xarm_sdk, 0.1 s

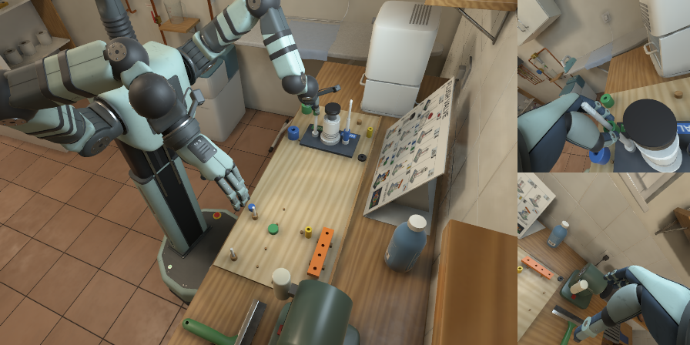R 538 -190 417, 0 0 -100, 100 0 0, 81, tips 13 -10 103, 18 89 104, 3 90 105, -11 90 102. L 407 401 145, 21 21 -95, 74 -68 1, 14, tips 12 -22 104, 20 -48 105, 6 -50 105, -9 -36 47. Base. Camera 852 -433 883, -45 49 -75, 80 59 -9
right.set_servo_cartesian([537.6, -189.5, 417.5, -179.9, 0.0, 90.0])
right.set_gripper_position(850)
right.move_thumb(12.5, -10.3, 103.3)
right.move_index(17.8, 89.0, 104.3)
right.move_middle(3.3, 89.6, 105.3)
right.move_ring(-10.6, 89.9, 102.2)
left.set_servo_cartesian([407.2, 400.9, 145.4, 179.2, -17.6, 47.6])
left.set_gripper_position(148)
left.move_thumb(12.1, -22.4, 104.3)
left.move_index(20.4, -47.9, 105.2)
left.move_middle(6.0, -50.1, 104.6)
left.move_ring(-8.8, -36.3, 47.1)
base.move(0.0, 0.0, 0.0)

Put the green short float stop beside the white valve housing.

right.set_servo_cartesian([537.4, -188.9, 417.7, -179.9, 0.1, 90.0])
left.set_servo_cartesian([406.5, 401.6, 116.1, 179.4, -17.6, 47.6])
left.set_gripper_position(1)
left.move_thumb(14.2, -43.5, 97.2)
left.move_index(18.0, -38.3, 101.6)
left.move_middle(5.2, -42.2, 100.9)
left.move_ring(-9.1, -35.6, 46.8)
base.move(-0.1, -0.1, 0.0)
